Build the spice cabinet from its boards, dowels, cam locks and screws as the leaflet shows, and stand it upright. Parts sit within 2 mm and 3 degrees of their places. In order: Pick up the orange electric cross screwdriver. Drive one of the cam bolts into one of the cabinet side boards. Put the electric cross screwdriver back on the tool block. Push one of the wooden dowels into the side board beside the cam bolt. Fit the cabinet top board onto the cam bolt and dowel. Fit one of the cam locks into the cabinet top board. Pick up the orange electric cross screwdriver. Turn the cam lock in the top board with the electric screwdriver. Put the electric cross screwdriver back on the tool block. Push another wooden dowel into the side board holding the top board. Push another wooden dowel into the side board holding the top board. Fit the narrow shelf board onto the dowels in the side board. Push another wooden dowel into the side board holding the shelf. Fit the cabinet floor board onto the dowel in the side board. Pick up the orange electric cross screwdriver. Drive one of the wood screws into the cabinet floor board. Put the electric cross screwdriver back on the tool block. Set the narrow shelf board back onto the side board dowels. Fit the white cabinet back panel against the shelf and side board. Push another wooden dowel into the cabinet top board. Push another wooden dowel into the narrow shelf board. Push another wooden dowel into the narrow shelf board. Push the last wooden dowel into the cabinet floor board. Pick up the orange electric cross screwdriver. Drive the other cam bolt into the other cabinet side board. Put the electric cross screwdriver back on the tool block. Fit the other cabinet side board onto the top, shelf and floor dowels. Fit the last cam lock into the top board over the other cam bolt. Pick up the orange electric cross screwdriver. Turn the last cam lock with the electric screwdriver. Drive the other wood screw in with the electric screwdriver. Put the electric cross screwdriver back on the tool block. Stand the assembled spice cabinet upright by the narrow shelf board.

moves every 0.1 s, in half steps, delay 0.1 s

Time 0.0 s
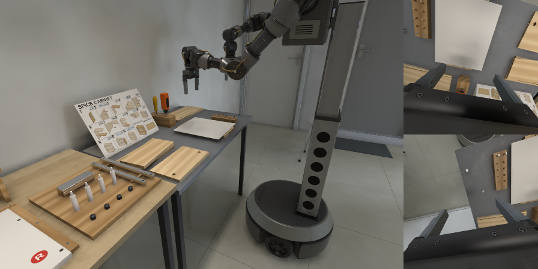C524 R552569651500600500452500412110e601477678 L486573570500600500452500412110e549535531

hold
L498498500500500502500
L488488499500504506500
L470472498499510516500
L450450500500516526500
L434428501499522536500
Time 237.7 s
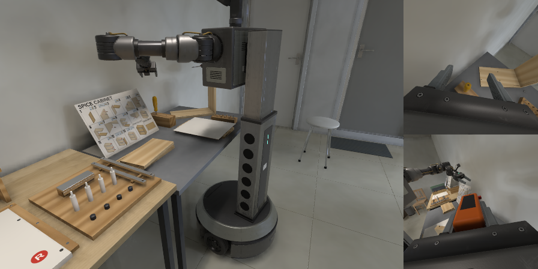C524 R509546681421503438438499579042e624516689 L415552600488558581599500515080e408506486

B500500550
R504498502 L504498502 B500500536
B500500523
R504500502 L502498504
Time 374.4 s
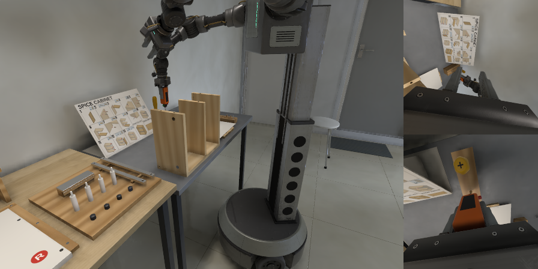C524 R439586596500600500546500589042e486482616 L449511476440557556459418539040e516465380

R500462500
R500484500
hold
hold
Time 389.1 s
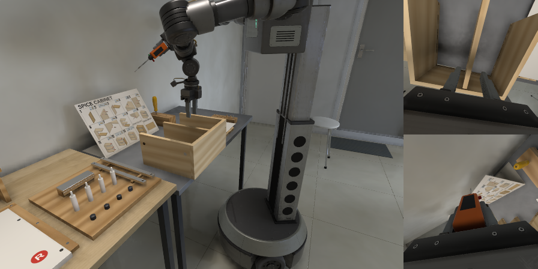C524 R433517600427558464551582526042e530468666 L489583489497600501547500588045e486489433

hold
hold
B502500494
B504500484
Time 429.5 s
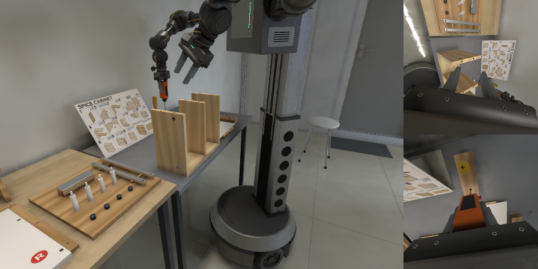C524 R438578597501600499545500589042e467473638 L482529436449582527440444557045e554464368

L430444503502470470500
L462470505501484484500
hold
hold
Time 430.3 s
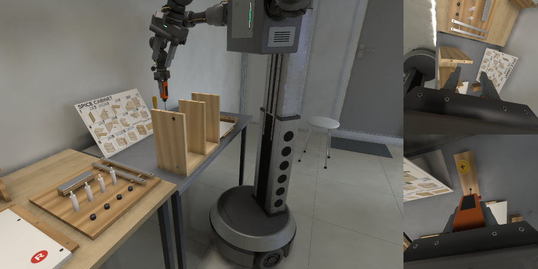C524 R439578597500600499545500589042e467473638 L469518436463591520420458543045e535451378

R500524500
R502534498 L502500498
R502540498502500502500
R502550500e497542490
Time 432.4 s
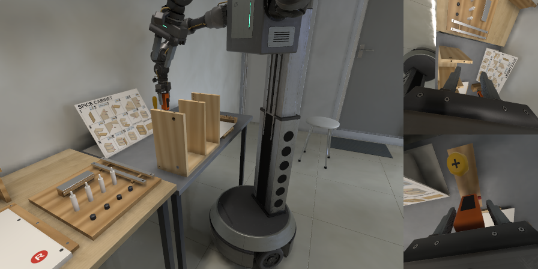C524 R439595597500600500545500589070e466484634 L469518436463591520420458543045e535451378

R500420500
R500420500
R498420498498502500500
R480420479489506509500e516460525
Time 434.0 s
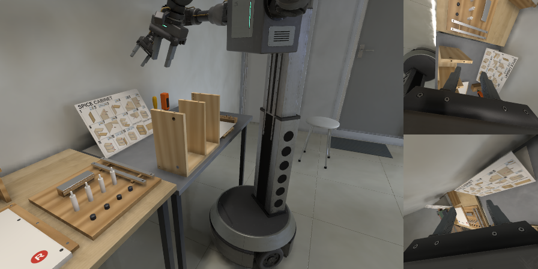C524 R408525567444567452547574548070e480467653 L469518436463591520420458543045e535451378

R485474487488502507500e500502500
hold
hold
R502502502
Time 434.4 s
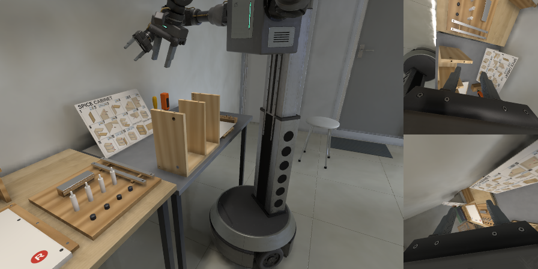C524 R403517563438557446543582538070e480467653 L469518436463591520420458543045e535452378

hold
B500500498
B501500493
B502500483
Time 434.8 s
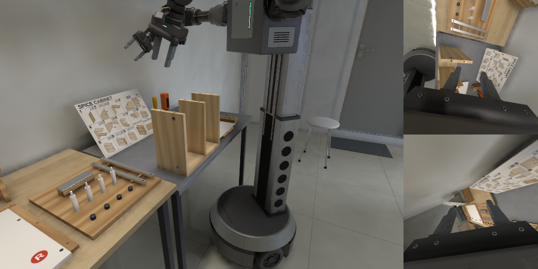C524 R404517563438557446543582538070e481467653 L469518436463591520420458543045e535451378

B503500473
R500500504 L498500504 B503500463
R500500506 Le498494502 B504500455
B505500447
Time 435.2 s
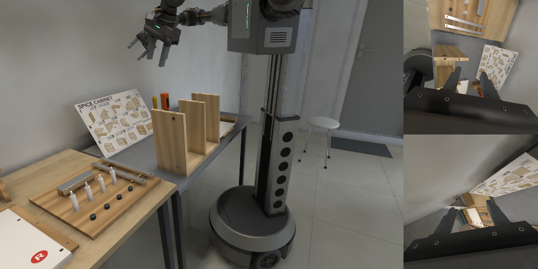C524 R406517575435557451546582535070e489467659 L462518444465591523423458548045e524452381

L500498504 B507500440
R500502502 B507500434
B508500428
R500500502 B508499424
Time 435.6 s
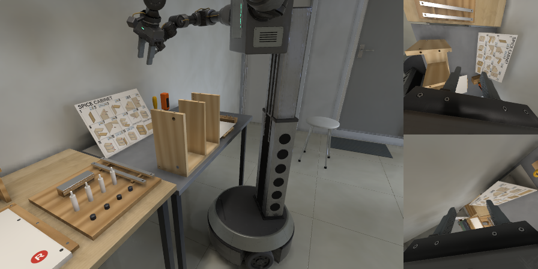C524 R415517604427557462551582526070e511467673 L447518466469591528433458561045e497451393

R502498502 L500498502 B508499418
B508499417
B509499416
L502500500 B509499416
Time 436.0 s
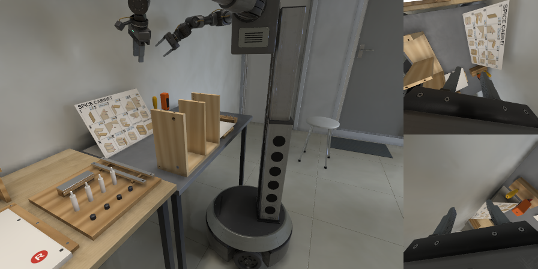C524 R434517640421557480556582514070e544467684 L433518497477591535448458575045e465451415

B509499416
B509499418
B508499421
B507499426
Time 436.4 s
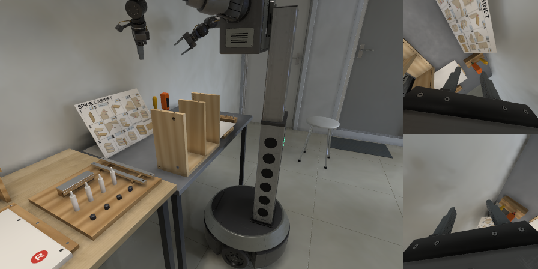C524 R462517671418557500557582500070e579467688 L427518533486591539468458585045e438451445

B507500432
B507500439
B506500445
L498500496 B505500452
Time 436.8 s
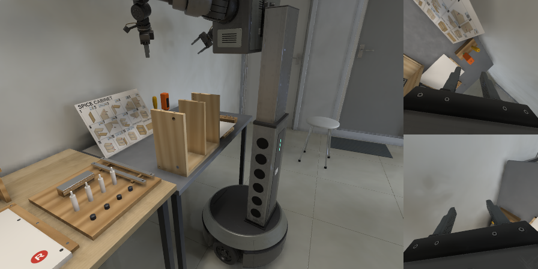C524 R491517692420557516556582488070e609467684 L429518564494591541486458590045e422451475

R498500498 B504500461
B503500472
R498498496 L500500496 B502500481
B501500490
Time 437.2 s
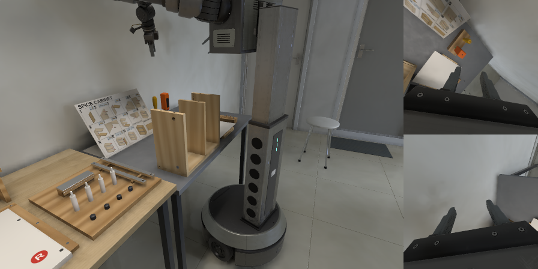C524 R508518700422557525554582482070e626467679 L432518580498591542496458591045e415451494

R496498496 L498500494
hold
hold
hold
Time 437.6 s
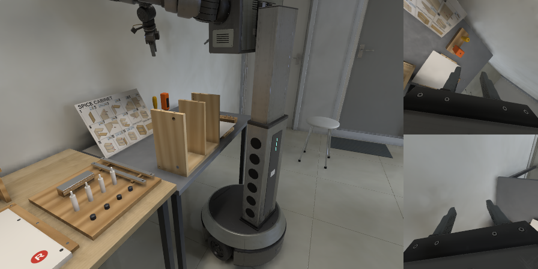C524 R512517701423557527554582481070e628467678 L433518583500591542498458591045e415451496

hold
L517538487508510493540
L532578473517520487540
L539600461521524482540
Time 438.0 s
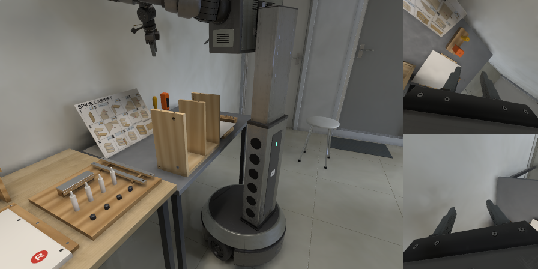C524 R513517702423557527554582481070e628467678 L435520582502590544500456590045e414453494

L539596461523524482540
L541596463523524484539
L543594465525524484500e516576425
L544594467525524484500
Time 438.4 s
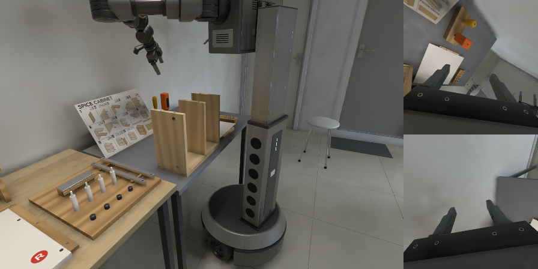C524 R512517701423557527554582481070e628467678 L443541575520581554509443582100e414472478

L541594465525524486500
L541596463527522486500
L539594461527522486500
L539596461527520486500
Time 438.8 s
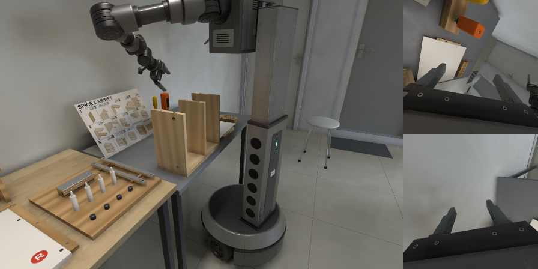C524 R512517702423557527554582481070e628467678 L451560568538568562515429569110e418486468

L539592463529520486500
L541594463529520486500e519566507
L541592463529518488500e519568517
L539590465529516488500
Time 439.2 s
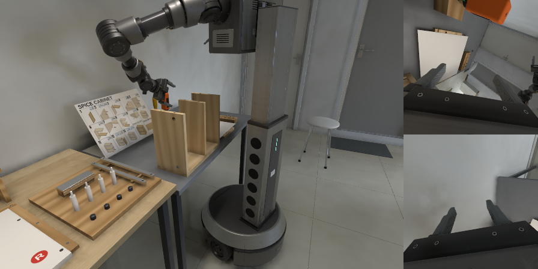C524 R512517701423557527554582481070e628467678 L460579560554550567516415551110e422500466

L539592463529516486500
L539592461529516486500
L537592463529516488500
L537590463529514488500
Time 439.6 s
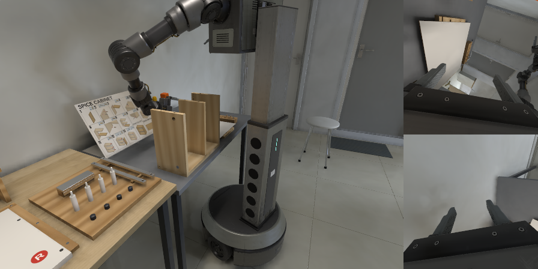C524 R512517701423557527554582481070e628467678 L468598552567530568512405530110e428517471

L535584465527512488500
L524554476517508493500
hold
hold
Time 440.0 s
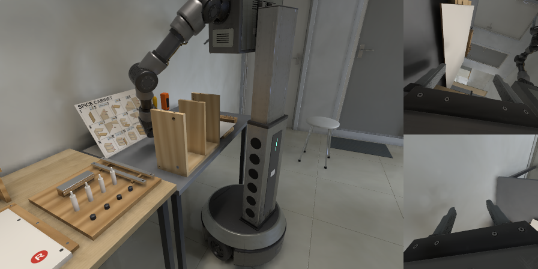C524 R512517701423557527554582481070e628467678 L475614545574511566506401511110e442537479

hold
L500500500
hold
R502500500
L500500502
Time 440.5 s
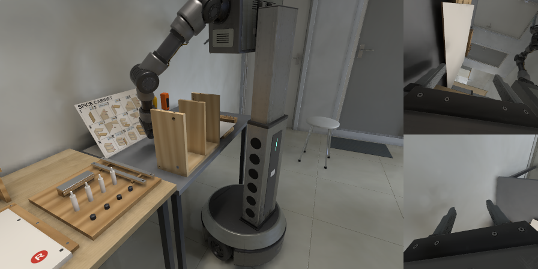C524 R512517701423557527554582481070e628467678 L474614546574512566506401511110e442537479

hold
hold
hold
R498498500 L506512506
L513524515
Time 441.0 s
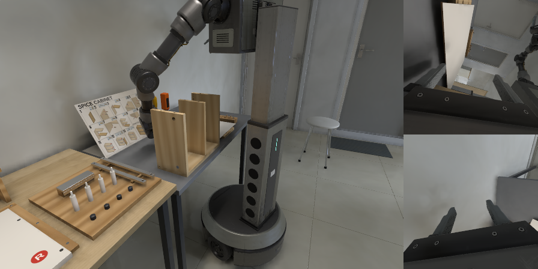C524 R512517701423557527554582481070e628467678 L474615546574512566506401511110e442537479

L518526521
L518518525
L520510527
L522504528
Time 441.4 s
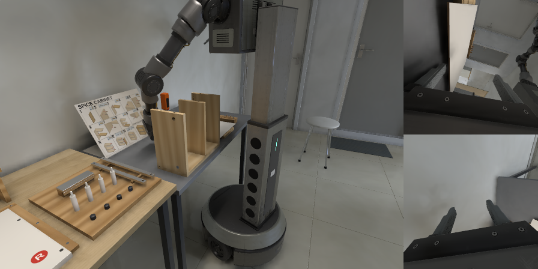C524 R512517702423557527554582481070e628467678 L478619550574512566506401511110e446542484

R500500498 L522500528
L522500528
L515500519
hold
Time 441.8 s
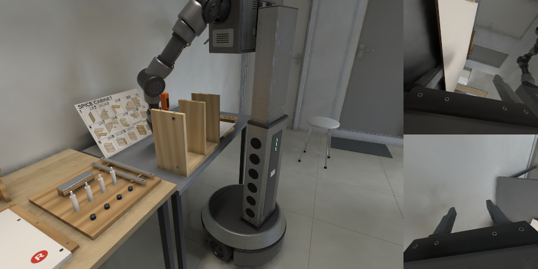C524 R512517701423557527554582481070e628467678 L482619555574512566506401511109e447543487

hold
L500500500500500498491
hold
hold
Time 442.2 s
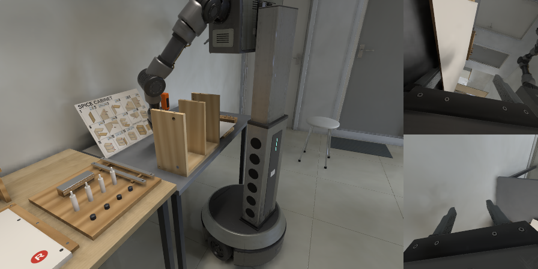C524 R512517701423557527554582481070e628467678 L483619556574512566506401511108e447543487

hold
L500498500500500500460
L500500500498500502460
L500500500496500502460
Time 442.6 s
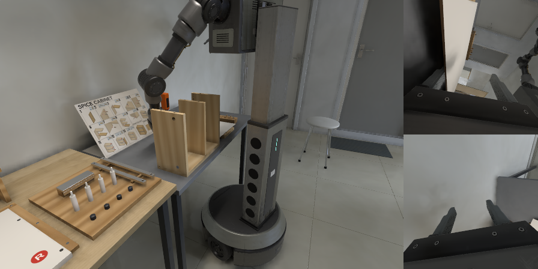C524 R512517701423557527554582481070e628467678 L483620556574511566505401511086e447543487

L500500500494500502460
L500502498494500502460
L500502498494500504460
L500502498496500502460
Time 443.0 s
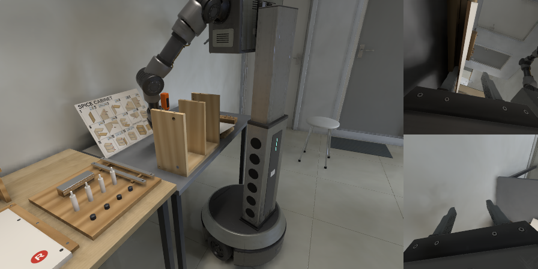C524 R512517701423557527554582481070e628467678 L483620556574515565507401515044e445542487

L498500500496500502471
L500500500494500502500
L500498500494500502500
L500500498496500502500
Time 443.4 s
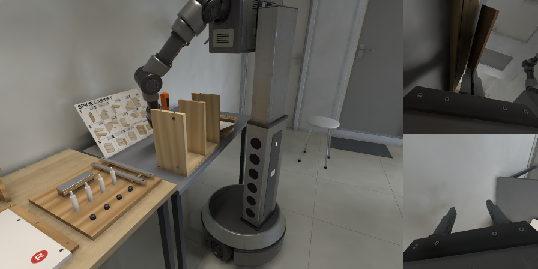C524 R512517701423557527554582481070e628467678 L483620556574519565509402518003e444540486

hold
L500494500
L502470500
L500442500
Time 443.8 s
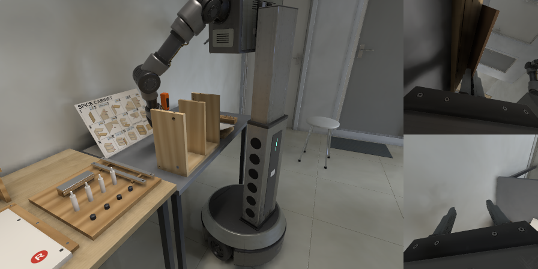C524 R512517701423557527554582481070e628467678 L483620556573522564511403521003e442539486

L500426500
L500428500
L500454500
L500480500
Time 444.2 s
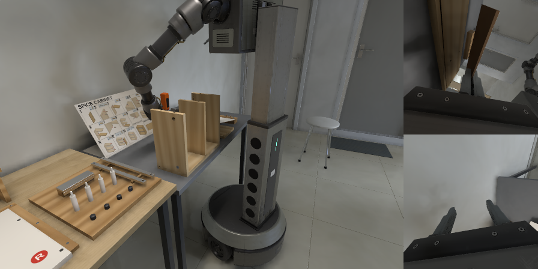C524 R512517701423557527554582481070e628467678 L483608556573522564512403521003e435529480

hold
hold
L496456502496490500500
L490412503492482503500
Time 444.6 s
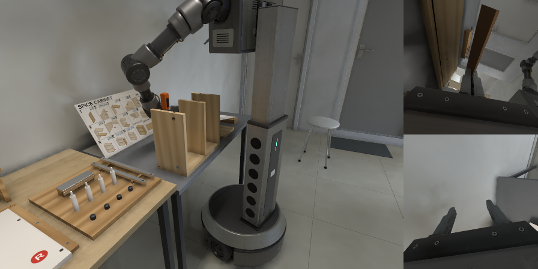C524 R512517701423557527554582481070e628467678 L483605556573522564511403520003e434528480

L486388503490478505500e465418432
L490390503490478503500
R502500500 L490390505492478501500
L488390505492478501500
